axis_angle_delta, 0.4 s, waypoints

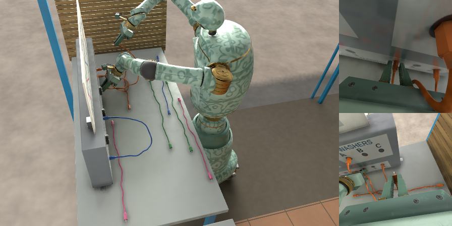R 579 -218 234, 63 12 -77, 19 -98 1, 11. L 652 0 84, 64 12 -76, 19 -98 0, 20. Base. Camera 386 1255 1157, -6 -70 -71, -100 5 3

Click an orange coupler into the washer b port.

right position: 0.0 0.0 0.0; gripper: 0.0
left position: -2.3 -0.5 2.9; rotation: 0.27 0.72 0.64 0.1; gripper: 2.7
base: 0.0 0.0 0.0
